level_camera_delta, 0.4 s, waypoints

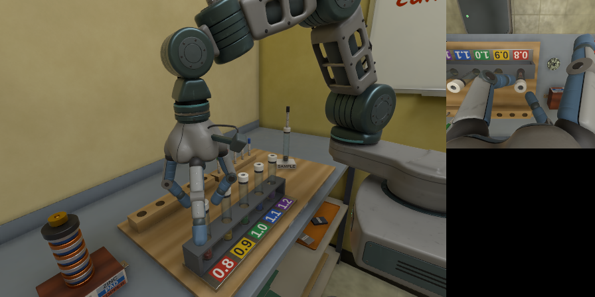R -57 248 377, 0 100 0, -100 0 -8, 34, tips 0 -27 157, 121 0 141, 0 27 158, -121 0 141. Base. Camera 424, -2 36 93, 100 6 0

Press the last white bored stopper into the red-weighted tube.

R500476500500500500501t500500500i502500498m500500500r498500498 B500500500
